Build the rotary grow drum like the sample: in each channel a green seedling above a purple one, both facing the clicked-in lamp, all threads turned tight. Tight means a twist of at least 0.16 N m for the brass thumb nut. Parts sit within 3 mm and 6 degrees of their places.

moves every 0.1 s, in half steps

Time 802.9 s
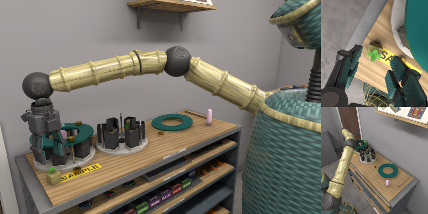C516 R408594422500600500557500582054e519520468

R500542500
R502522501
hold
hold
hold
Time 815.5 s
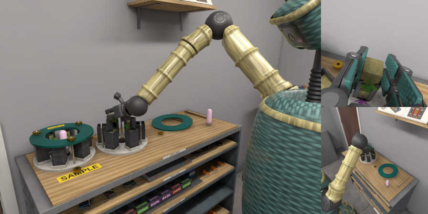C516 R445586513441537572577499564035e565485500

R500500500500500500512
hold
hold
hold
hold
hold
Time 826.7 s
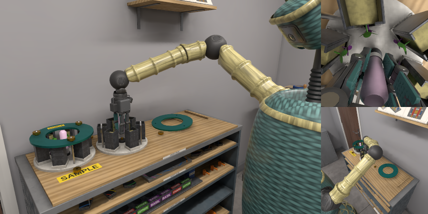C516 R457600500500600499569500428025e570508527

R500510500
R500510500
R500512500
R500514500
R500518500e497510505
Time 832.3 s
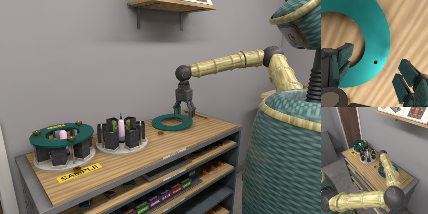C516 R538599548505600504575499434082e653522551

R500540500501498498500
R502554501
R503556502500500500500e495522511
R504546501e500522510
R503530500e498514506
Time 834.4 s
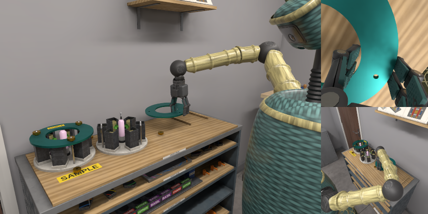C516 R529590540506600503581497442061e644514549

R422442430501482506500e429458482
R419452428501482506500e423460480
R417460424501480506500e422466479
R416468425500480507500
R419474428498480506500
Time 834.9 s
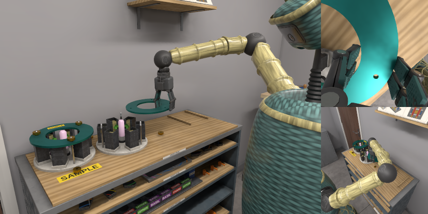C516 R507579520504600502591497459061e622504543

R424478431498482506500
R427482434500482507500e430486477
R432486440500484507500e435494481
R438490446500486507500e439496482
R444498451498486506500
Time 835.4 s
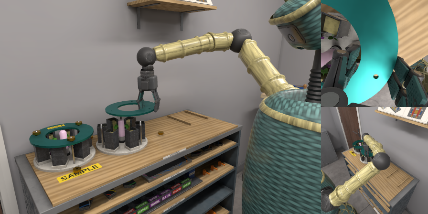C516 R488576502502600501597498475061e601501536

R450506457499488504500
R462516468501492506500
R476524478501496506500
R491526489
R497522498
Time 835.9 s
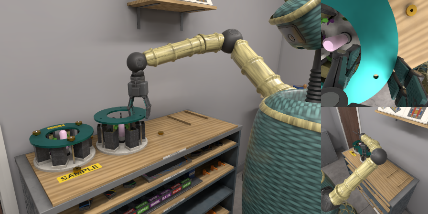C516 R479581494502600500598498482061e590502533

R500512500501500506500
R500500500
hold
R500494500501500506500
hold
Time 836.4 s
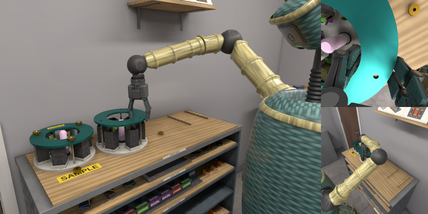C516 R479583494501600500598499482061e590502533

R500496500501500506500
hold
R500496500501498506500
hold
hold
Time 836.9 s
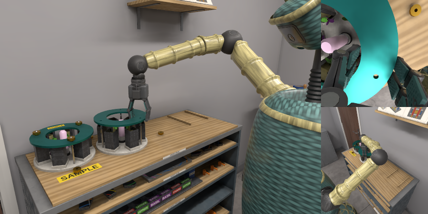C516 R479584495500600500599500483061e590503534

hold
hold
hold
R501494498
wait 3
R500496500
R500498500501500506500e501508506
R500502500
R501502498
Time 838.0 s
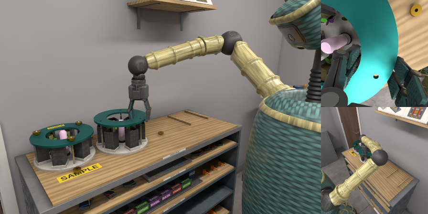C516 R479585495500600500598500483061e591504535

R501502498
R500502497
R498504499
R500506500
hold
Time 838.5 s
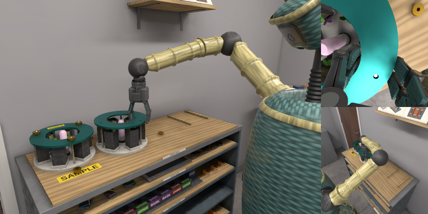C516 R479587495500600499599500483061e590504535

hold
hold
R500502497
R500510497
R498512499
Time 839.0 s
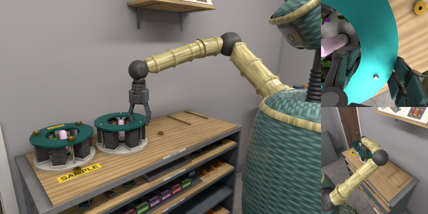C516 R479589495500600500598500483061e590505535

R500510500500500503500
R500508500
R501506498
hold
R501498498
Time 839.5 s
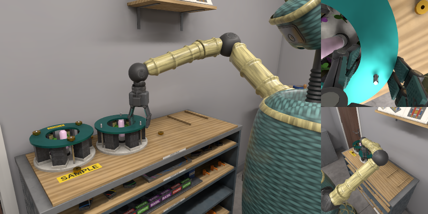C516 R479592495500600500598500482061e589505535

hold
hold
R498502499500500500512
hold
hold
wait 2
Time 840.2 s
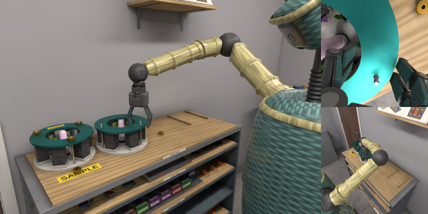C516 R479592495500600500598500482073e589506535

hold
R503476502
R512454511500496500500e522492503
R535448537500484500500e551502521
R557458565500472500500e576512534
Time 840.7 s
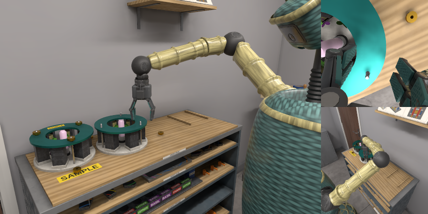C516 R484583500500600500600500491073e595505537

R572478585500466500500e590526542
R576502586500464500477e591538545
R569530579501466498500e580544542
R560552567501470498500e564548538
R541574546501480498500e540546531
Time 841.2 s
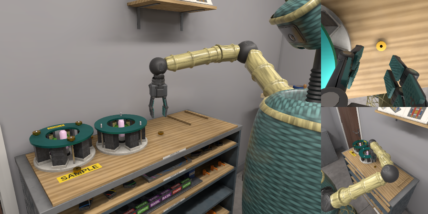C516 R501588520499600500598501519050e617515549

R524582529501488498500e517538522
R509566511e501526513
R502544501e497516508
R500522497
hold
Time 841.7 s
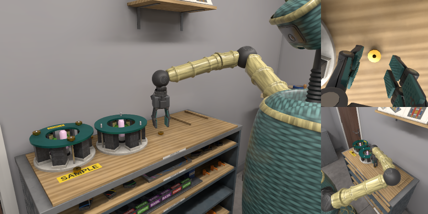C516 R504603524500600500597500524050e619522552

hold
hold
R500512500
R500528500
R500542500
R498544499
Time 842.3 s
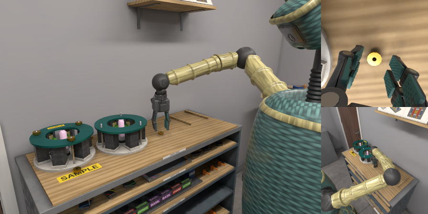C516 R504609524500600500597500524050e617523553

R500536497
R501524498e498514506
R500510500
R500502500
hold
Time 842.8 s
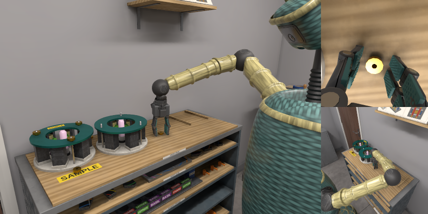C516 R504615524500600500597500524050e616526554

R500498497500498500469
hold
R500500500
hold
hold
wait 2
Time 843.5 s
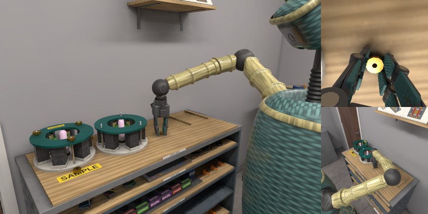C516 R504614524500600500597500525027e616526554

R500500500500500500490
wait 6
R498502499
hold
hold
R498482499
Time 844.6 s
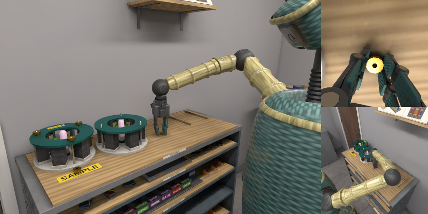C516 R504614524500600500597500525027e616526554

R496458499500498500500
R487424498500492500500e504478491
R476404495500482500500e495472487
R457402494500466500500e473470483
R440412492500454500500e452476481
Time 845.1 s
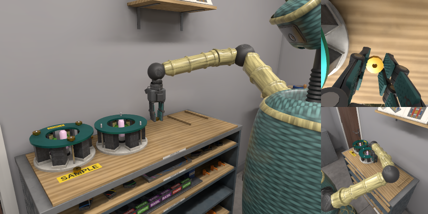C516 R497592523500600500590500543027e615519551

R425432488500444500500e435486481
R415448489502436501500e422494482
R412460489502432501500e418502481
R412470489500432500500e416508480
R415480491500438500500e421512481
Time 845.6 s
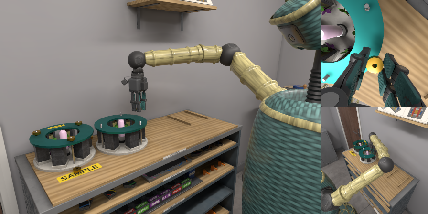C516 R474580520501600499550500587027e594518545

R420484495502442501500e428514481
R428490501500448503500
R436496504500456503500
R447506509502468501500
R456510513502478501500
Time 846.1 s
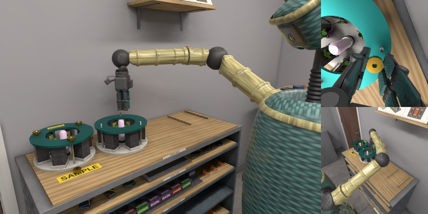C516 R457579521500600500511500599027e577522540

R470514515502488501500
R484514516
R493510510
R498502503500500500500
hold
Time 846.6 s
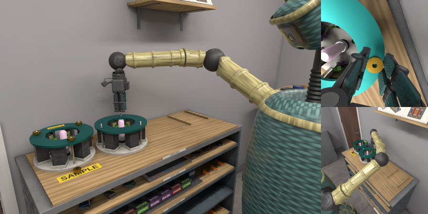C516 R453582524500600500507500600027e573524539

hold
R501502498
R501504498
R501504498
R500504500
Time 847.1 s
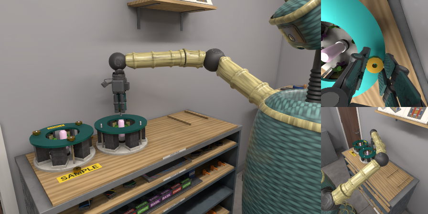C516 R453582524500600500508500600027e573524539

R500506500e499510504
R500506500
R498508499
R500508497
hold
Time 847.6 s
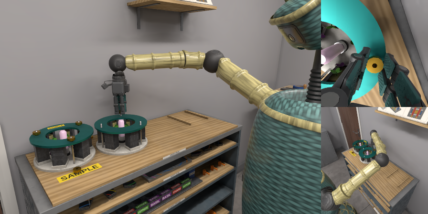C516 R453585524500600500508500600027e572526540

hold
hold
R500506500
R500512500500506500500
R500510500500544500500
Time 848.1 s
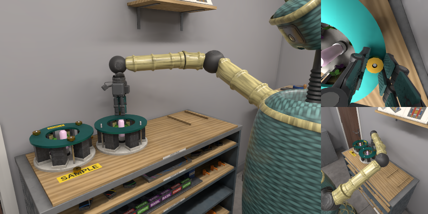C516 R453586524500600500514500599027e572527540

R498504499500584500500e500484493
R498504499500602500500
R498504499500606500500e501478488
R498504499500606500500
R500504500500604500500
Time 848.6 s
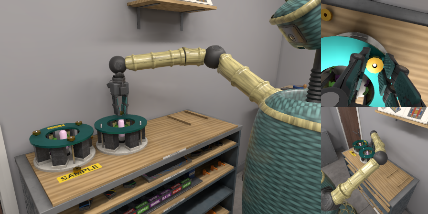C516 R453586524500600500588500547027e572520537

R500504500500606500500e502472484
R500504500500606500500
R500504500500606500500e498472482
R500504500500608500500
R500504500500610500500
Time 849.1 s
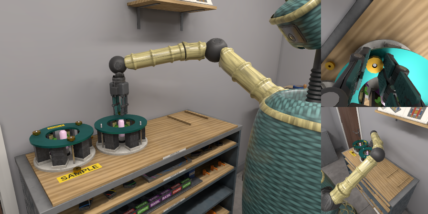C516 R453586524500600500587500450027e572512531

R501504498500610500500e499468474
R501504498500610500500
R501504498500610500500e495466469
R501504498500610500500
R501504498498610499500e491464464
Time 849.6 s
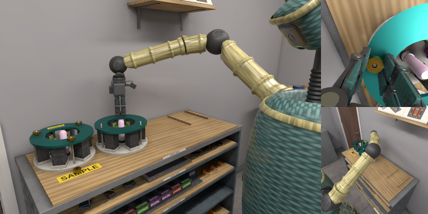C516 R453586524499600500501500400027e571502523

R501504498498610499500
R501504498500610500500e488464457
R501504498498614499500
R502504497498616499500e483466451
R501504496500616500500
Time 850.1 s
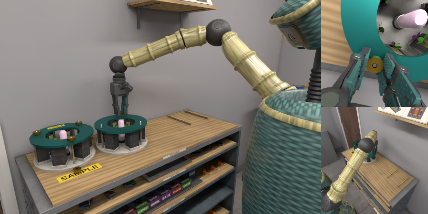C516 R453586524499600500413499451027e568492511

R501504496498616499500e477468442
R501504496498614499500
R501504496500614497500e475474438
R500504497501616498500
R500504497501616498500
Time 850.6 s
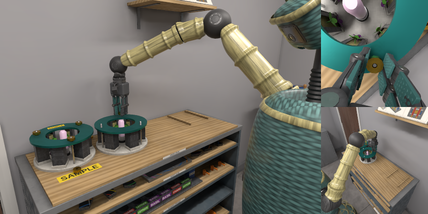C516 R453586524499600500416499555027e562484494

R500504497500614497500e468484431
R500504497498616499500
R500504497498616499500e464494430
R500504497500616497500
R500504497500612497500e461502431
